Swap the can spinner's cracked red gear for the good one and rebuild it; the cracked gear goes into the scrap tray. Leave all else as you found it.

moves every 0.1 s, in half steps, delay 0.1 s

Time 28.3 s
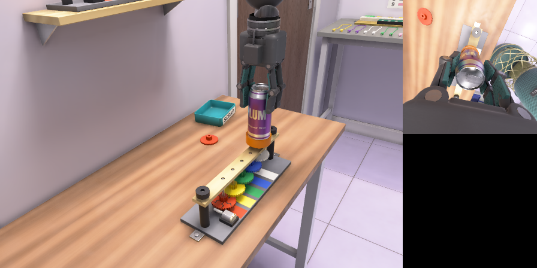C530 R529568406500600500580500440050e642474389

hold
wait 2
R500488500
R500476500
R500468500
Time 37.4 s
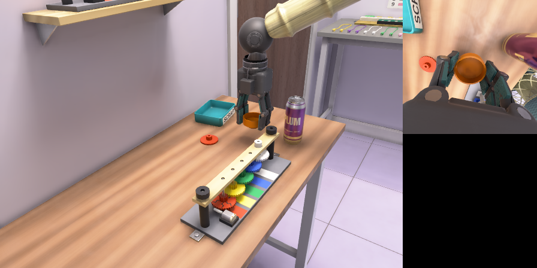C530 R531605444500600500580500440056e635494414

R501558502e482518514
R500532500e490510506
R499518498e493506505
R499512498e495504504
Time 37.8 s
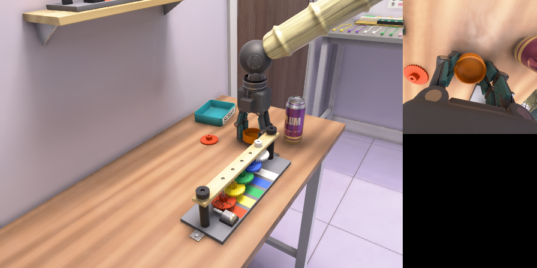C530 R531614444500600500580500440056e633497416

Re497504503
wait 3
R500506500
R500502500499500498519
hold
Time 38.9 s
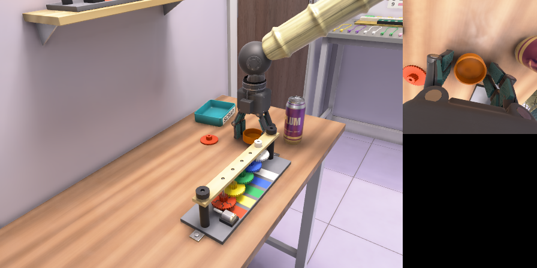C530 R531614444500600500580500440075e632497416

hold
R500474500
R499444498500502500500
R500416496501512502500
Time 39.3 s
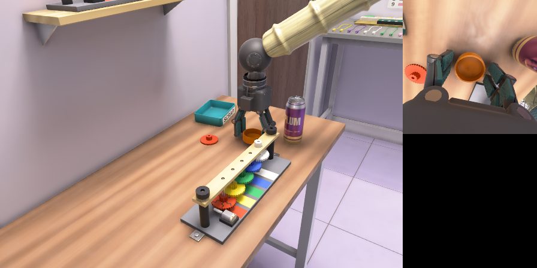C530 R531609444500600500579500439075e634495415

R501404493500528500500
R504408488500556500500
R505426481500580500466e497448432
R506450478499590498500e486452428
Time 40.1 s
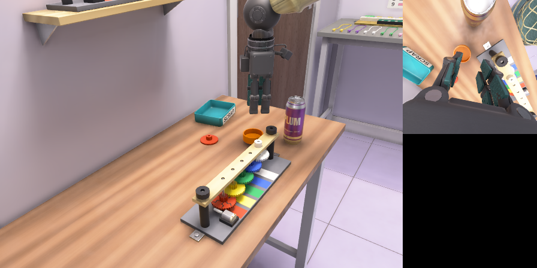C530 R534585437500600500482500402041e630475387

R505500481500592500500
R504500479500592500500
R506500478499594498500
R506498478500594500500
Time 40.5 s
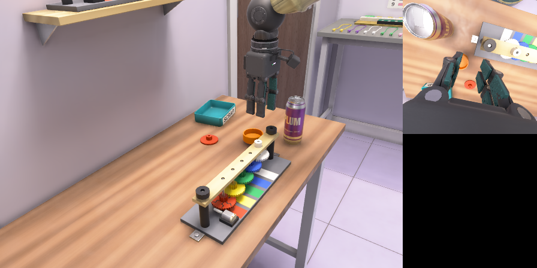C530 R535585433500600500422500437041e620470369

R506500478500594500500
R507500480498592501500
R507500480498592501500
R506500478500594500500
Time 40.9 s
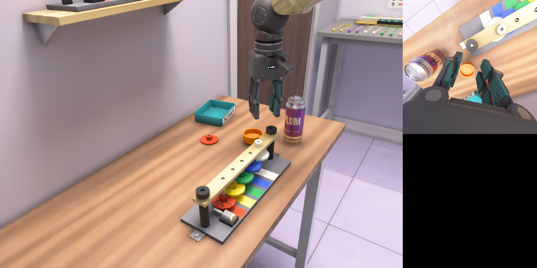C530 R536585428499600500400499503041e610469352

R506500478499594498500
R504500479499590498500e471506449
R506502483500586500500e499496481
R509504484500584500500e510494492
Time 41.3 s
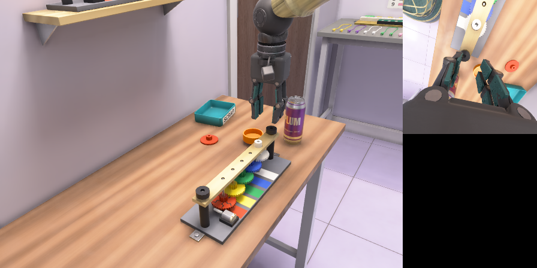C530 R538585424500600500425500566041e603470340

R505506481500584500500e510496492
R503512481500576500500e512494502
R505518485498562501500e513494512
R503524492498540501500e516496524
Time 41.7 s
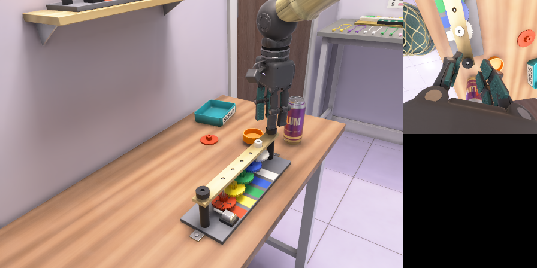C530 R539588420500600500471500596041e606469340

R500528496500516500500e510500526
R500526500e501502519
R500520500500500500500e496502510
R500512500
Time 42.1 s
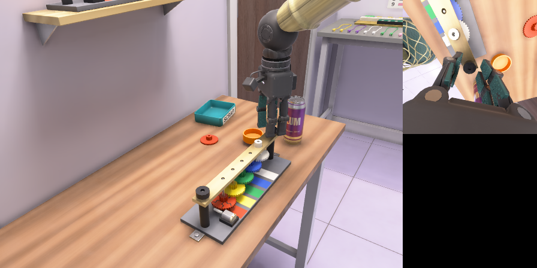C530 R539593420500600500478500598041e606470344

R500504500500500500460
hold
hold
hold
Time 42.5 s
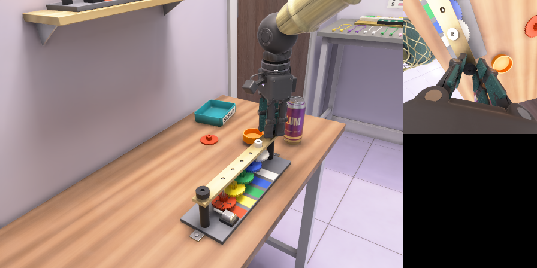C530 R539594420500600500478500598022e606470344

hold
hold
R500500500500472500500
R500500500500442500500
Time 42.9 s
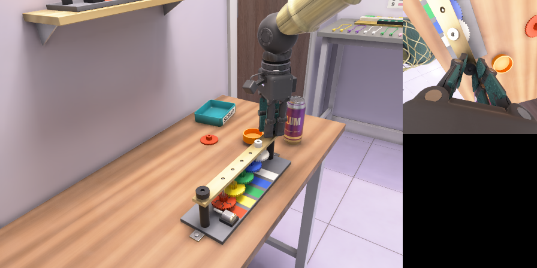C530 R539594420500600500471500596022e607469346

R500500500500416500500
R500500500500400500500e564492580
R500500500500392500500
R500500500500390500500
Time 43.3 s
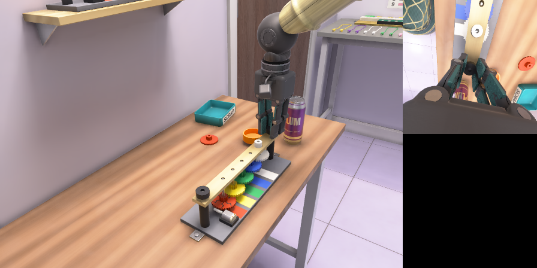C530 R539594420501600500416500554022e619468361

R500500500498390501500
R500500500498392501500e566518594
R500500500500392500500
R500500500498392501500
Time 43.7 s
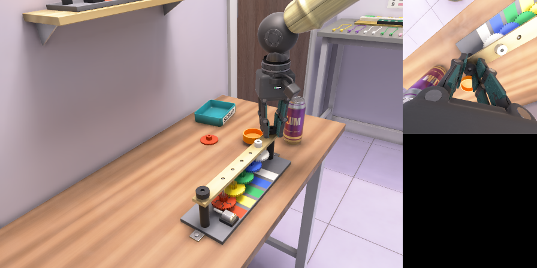C530 R539594420500600501403500474022e633471379

R500500500498392501500e554534593
R500500500500390500500
R500500500500390500500e545546585
R499500498500392500500
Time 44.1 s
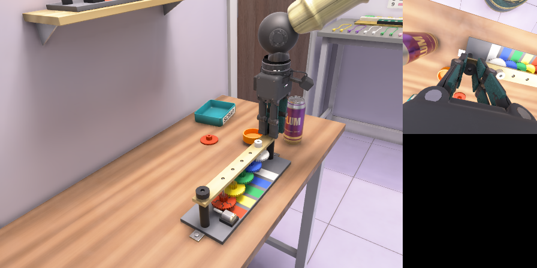C530 R539594420500600500453500412022e643479398

R499500498500392500500
R499500498500390500500e531552574
R499500498500390500500
R500500500500392500500e525554563
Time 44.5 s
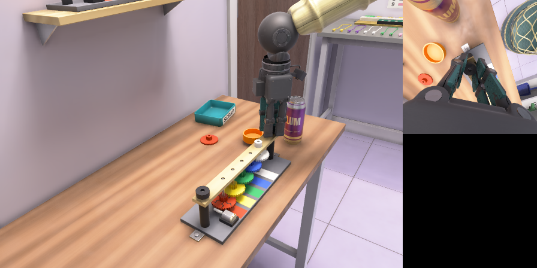C530 R539594420500600500533500406022e650490413

R499500498500392500500
R499500498500392500500
R499500498500392500500e516554550
R499500498500390500500
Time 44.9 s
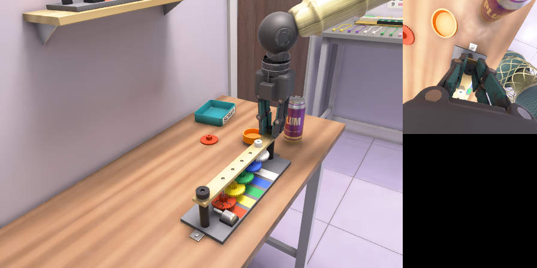C530 R539594420500600500591500460022e654501424

R499500498500390500500
R499500498500390500500e509548538
R501500497500392500500
R502500499500392500500e506546532
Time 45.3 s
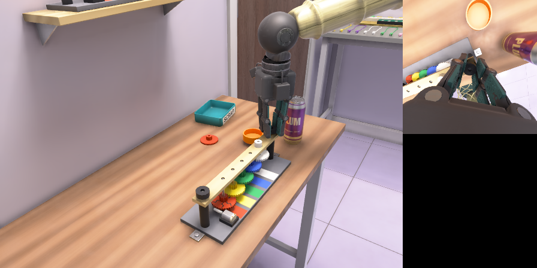C530 R539594420500600500592500540022e656511432

R501500497500390500500
R501500497500394500500e501542525
R501500497500408500500
R502500499500430500500
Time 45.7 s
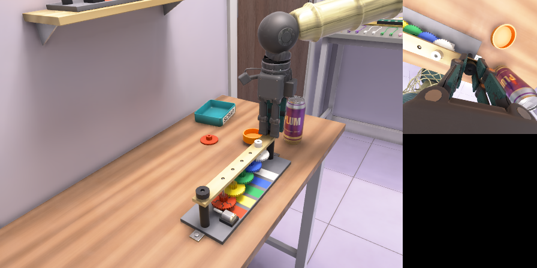C530 R539594420500600500538500592022e657520438

R502500499500460500500
hold
hold
hold
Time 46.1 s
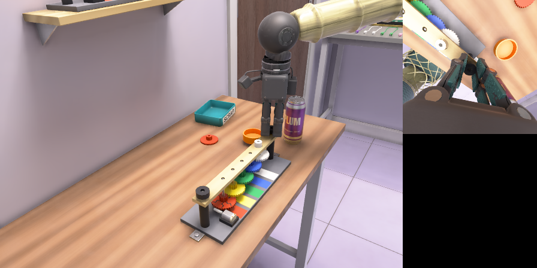C530 R539594420500600500521500598022e657521439

R502500499500502500513
hold
hold
R499500498
R499500498499514498500
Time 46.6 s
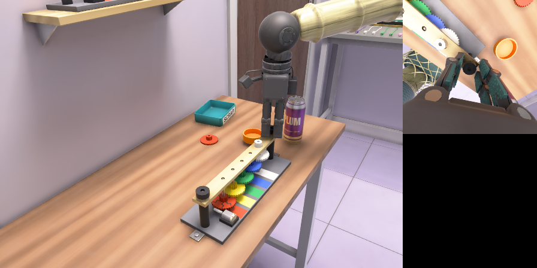C530 R539594420499600500522500598035e658521439

R499500498499540498500e496490495
R499500498500568500500
R499500498500590500500
R499498498502602499500e497462475
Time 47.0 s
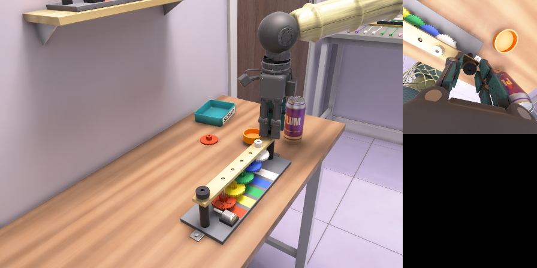C530 R539594420500600499556500583035e657517436

R499498498502606499500
R500500500500608500500
R500498500500608500500e496458469
R500498500500608500500
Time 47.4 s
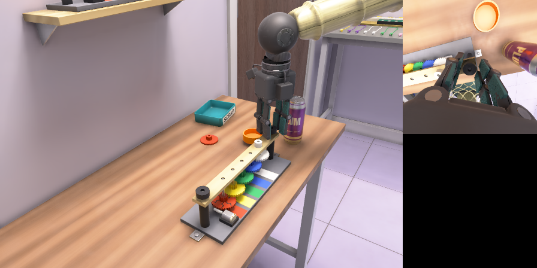C530 R539594420500600500598500518035e656508430

R500500500500608500500
R499498498500606500500e488452460
R499496498500606500500
R500498500500606500500e486452454
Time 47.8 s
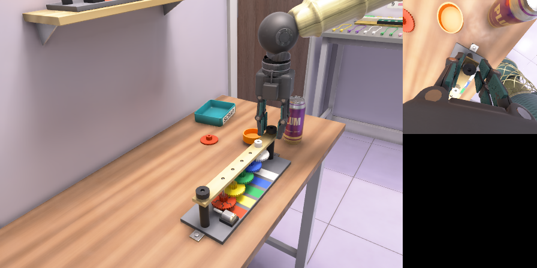C530 R539594419500600500581500441035e653497421

R499500498500608500500
R499500498500608500500
R500498500500606500500e474450441
R500498500500606500500
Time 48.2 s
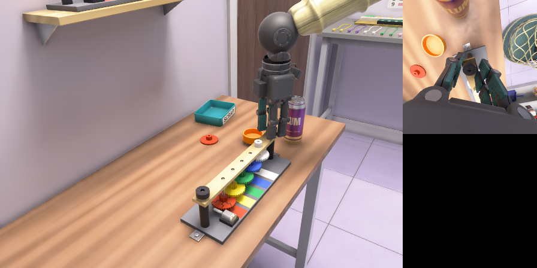C530 R539594420500600500513500401035e649486409

R500498500500606500500e468454431
R499498498500608500500
R499498498500608500500e460458426
R500498500500606500500
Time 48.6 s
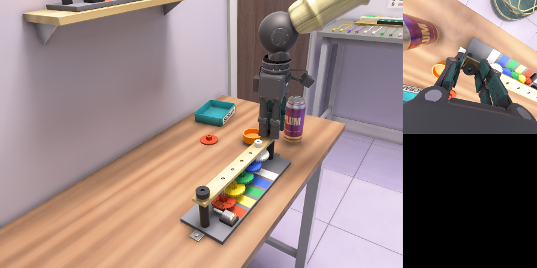C530 R539594420500600500437500422035e641476393

R500500500499606498500
R499500498499606498500e448472417
R497498499500606500500
R500498500500606500500
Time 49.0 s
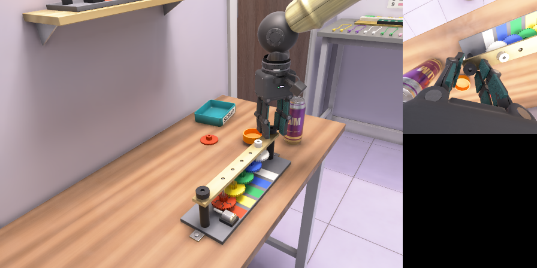C530 R539594419500600500400500492035e630470375

R500498500500606500500e443486415
R500500500500606500500
R500500500500606500500e440498419
R500500500500598500500
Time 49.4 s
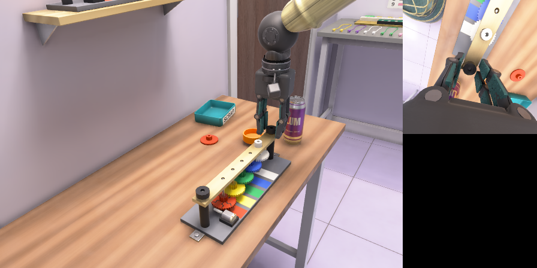C530 R539594420500600499425500566035e617468357

R499498498500580500500
R499500498500552500500
R500500500500524500500
hold
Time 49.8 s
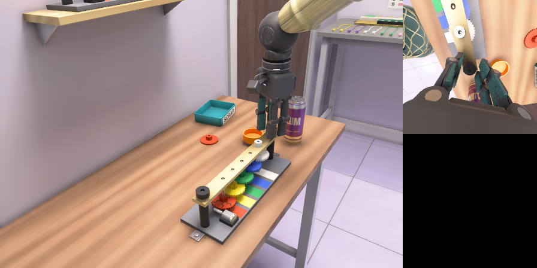C530 R539593419500600500468500595035e609469347

hold
R499500498500498500465
hold
hold
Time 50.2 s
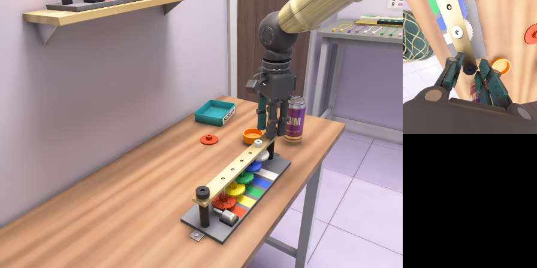C530 R539593420500600500468500595030e609469347

hold
R500500500
hold
R500500500500486500500
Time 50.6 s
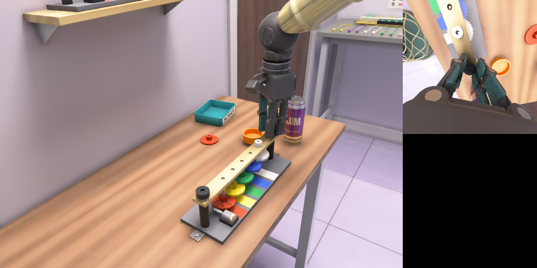C530 R539594420500600500468500595022e609469347

R500500500502460499500e526494533
R500500500502432499500
R500500500500410500500
R500500500500396500500
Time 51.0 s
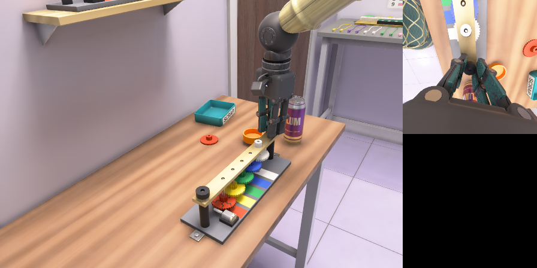C530 R539594420500600500436500577022e617468358

R500500500500392500500e565506586
R500500500500394500500
R500500500500394500500e562518590
R500500500500394500500
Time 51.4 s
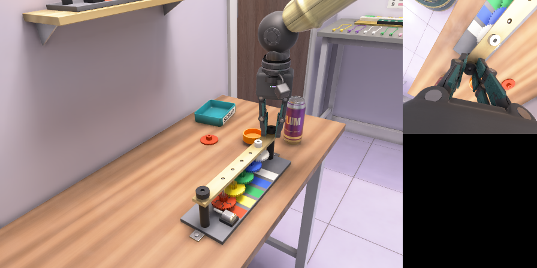C530 R539593420500600500400500507022e631470376

R500500500500394500500
R500500500500394500500e552534587
R500500500500392500500
R500500500500392500500
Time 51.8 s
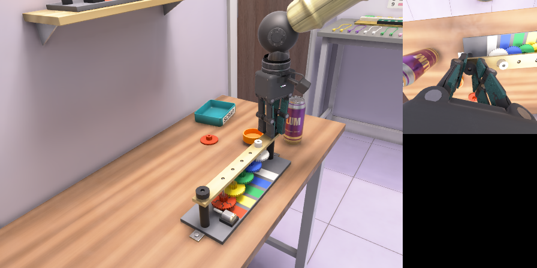C530 R539593420500600500426500433022e642477394

R500500500500394500500e537546578
R500500500500394500500
R500500500500394500500
R500500500500394500500e528554564
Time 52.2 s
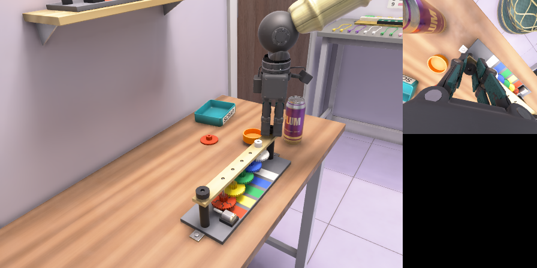C530 R539593420500600500498500400022e649487410

R499500498500392500500
R500500500500392500500e520554556
R499500498500394500500
R500500500500394500500e514550546
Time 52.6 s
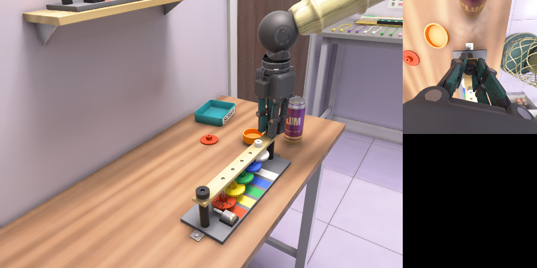C530 R539593420500600500571500429022e654498422

R500500500500392500500
R500500500500392500500e510548541
R500500500500394500500
R500500500500394500500e507546534
